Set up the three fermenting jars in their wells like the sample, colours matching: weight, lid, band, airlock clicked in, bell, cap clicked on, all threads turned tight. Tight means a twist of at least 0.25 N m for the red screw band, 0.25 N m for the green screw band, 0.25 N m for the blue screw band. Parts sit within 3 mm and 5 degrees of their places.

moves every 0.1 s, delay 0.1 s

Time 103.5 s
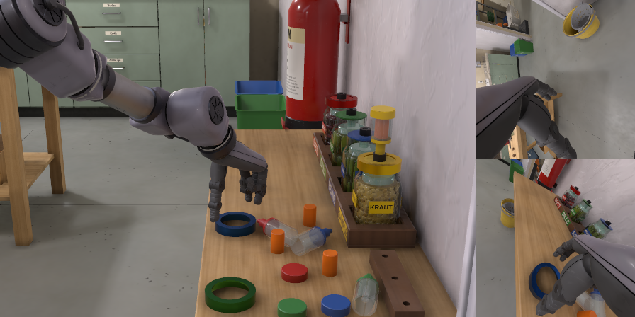C519 R499615521500600500564500577090t515494625i525599626m505599626r489540566l473537559e434526453 L360581685432573503455461420096t515512623i526395624m505394625r484394622l460398603e326558612

R500500501
hold
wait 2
R500510500t500501500i500499500m500499500
R500520500t500504500i500496500m500496500
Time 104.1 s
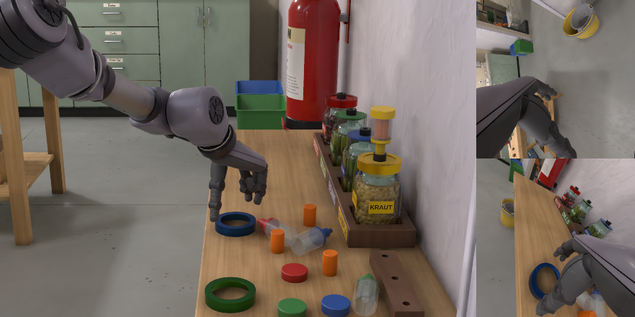C519 R499615521500600500564500576090t515494625i525599626m505599626r489540566l473537559e434526453 L360581685432573503455461420096t515512623i526395624m505394625r484394622l460398603e326558612

R499519501t500508500i499493500m500492500
R500511501t500510500i499490500m500490500
R500504500t500510500i499490500m500489500
Rt500510500i499490500m500489500
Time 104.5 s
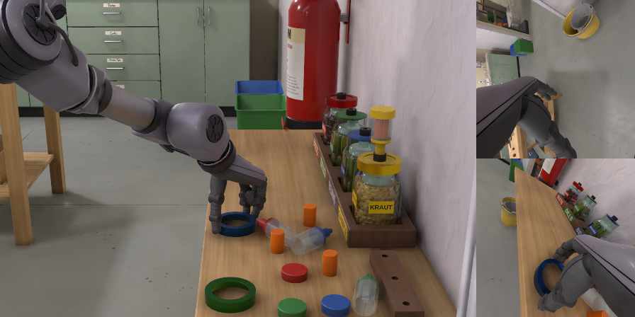C519 R498622522500600500564500576074t515502625i525591626m505592626r489540566l473537559e430532457 L360581685432573503455461420096t515512623i526395624m505394625r484394622l460398603e326558612

Rt500501500i500501500m500499499
Rt500510500i500499500m500497499r500500498l500501499
Rt501519500i500495500m500494499r500500497l500500497
R500499499t501521499i499492500m500491499
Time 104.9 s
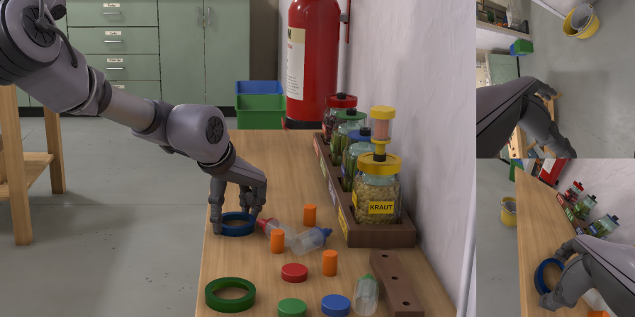C519 R498622522500600500564500576069t515504625i524588626m505588625r489540565l473537559e430533458 L360581685432573503455461420096t515512623i526395624m505394625r484394622l460398603e326558612

R501489499t501521499i499490500m500488499r500500497l500500498
R503477502500498500500i499489500r500500497l500500498
R515467510500492500500l500500498
R529462519500487500500r500500497l500500498
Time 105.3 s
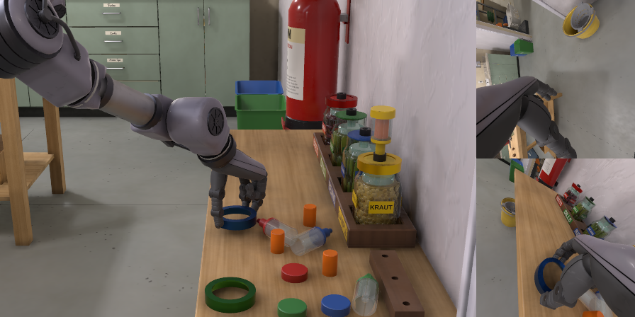C519 R499618522500600500564500577067t515506625i524588626m505588626r489540561l473538556e433528455 L360581685432573503455461420096t515512623i526395624m505394625r484394622l460398603e326558612

R541462525500485500500
R547464529500486500500m500489498r500501497l500501498
R549466529500487500500
R550465529500488500500
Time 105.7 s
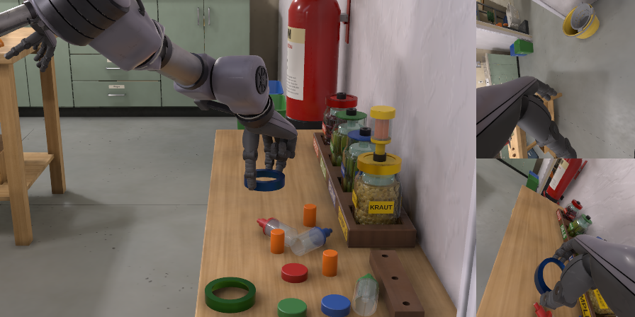C519 R514603531500600500548500588067t515506625i524587626m505588626r488540558l473538554e456518453 L360581684432574503455461420096t515512623i526395624m505394625r484394622l460398603e326558612

R550465526499488500500r500501499l500501498
R549467525500488500500
R551469524500486499500
R553473524500485499500
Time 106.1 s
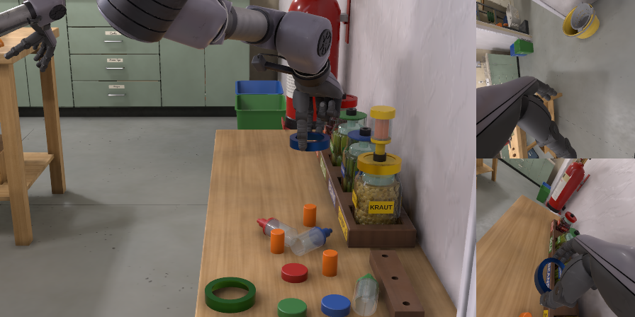C519 R535588542500600499531501595067t515506625i524587626m505588625r488542557l472539551e472521464 L360581685432573503455461420096t515512623i526395624m505394625r484394622l460398603e326558612

R550485522501484499500
R543497520501484500500
R530507514500487500500
R519509510499491500500
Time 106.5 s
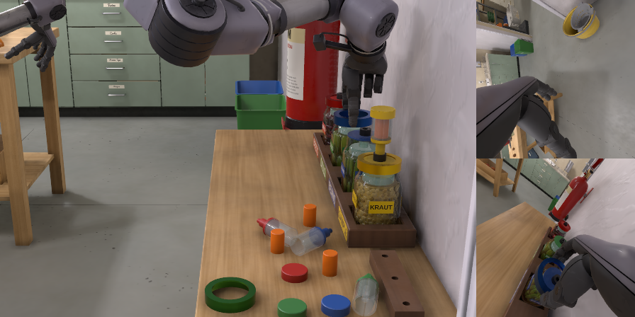C519 R555582551500600501509499600067t515506625i524587626m505588625r488542556l472539551e484533489 L360581685432573503455461420096t515512623i526395624m505394625r484394622l460398603e326558612

R508507503499495500500
R503503501
hold
hold
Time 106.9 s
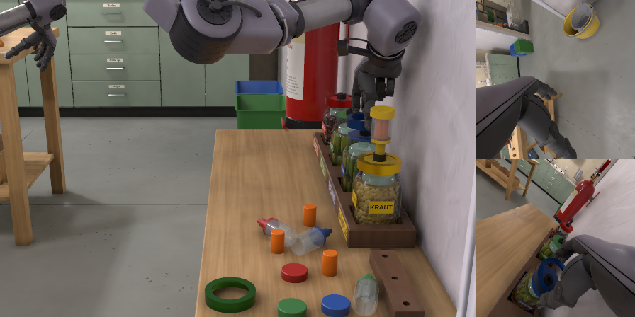C519 R560584554500600501500499600067t515506625i524587626m505588625r488542556l472539551e488534501 L360581685432573503455461420096t515512623i526395624m505394625r484394622l460398603e326558612

R500507499
R499513498499500500500
R498515498
R500511500500504500500
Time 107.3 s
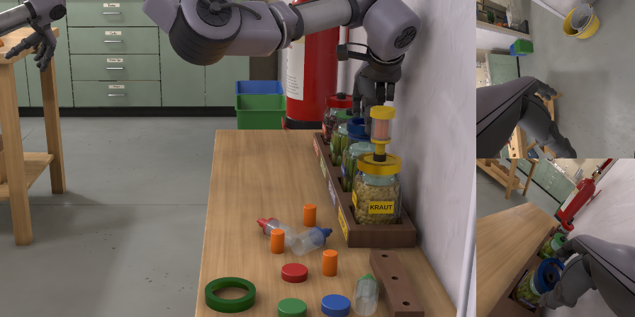C519 R560587553500600500500500600067t515506625i524587626m505588625r488542556l472539551e488535501 L360581685432573503455461420096t515512623i526395624m505394625r484394622l460398603e326558612

R501507499499523500500
R500503500499544500500
R499501501500555500500
R500501501501558499500
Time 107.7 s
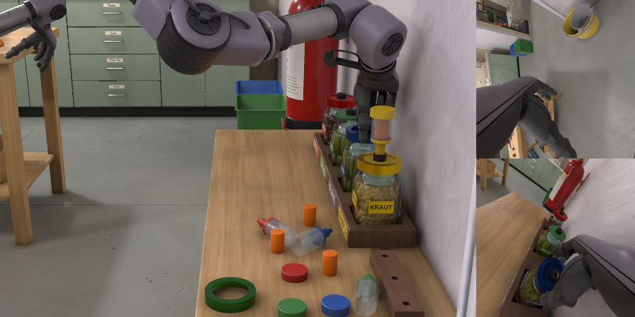C519 R560590553499600499521501598067t515506625i524587626m505588625r488542556l472539551e482538497 L360581685432574503455461420096t515512623i526395624m505394625r484394622l460398603e326558612

R501501501500557499500
R501501501500558499500t503520498m500489499r500501499l500501500
R501501501500558500500
R501501500500559500500
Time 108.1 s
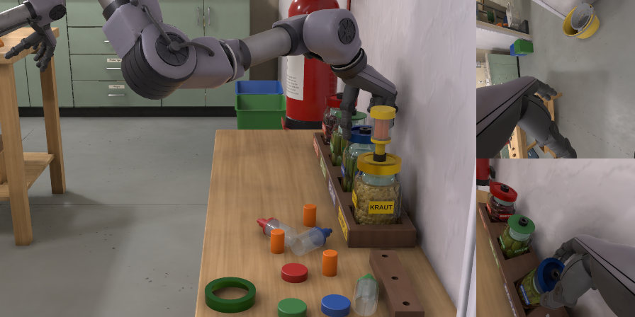C519 R560590554499600501590500543067t515506625i524587626m505588625r488542556l472539551e469548500 L360581685432573503455461420096t515512623i526395624m505394625r484394622l460398603e326558612

R501501500499558500500
R501501500498558500500
R501501501499557501500
R501501500499559501500
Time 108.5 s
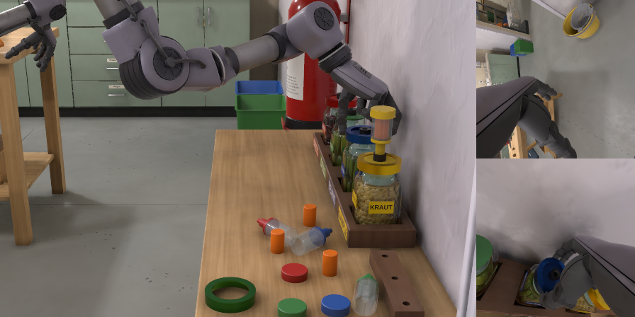C519 R561591554500600502593500462067t516505624i524587626m505587625r488543555l472540551e467554522 L360581685432573503455461420096t515512623i526395624m505394625r484394622l460398603e326558612

R501500500499558501500
R500500500499554501500
R500500500499535501500
hold
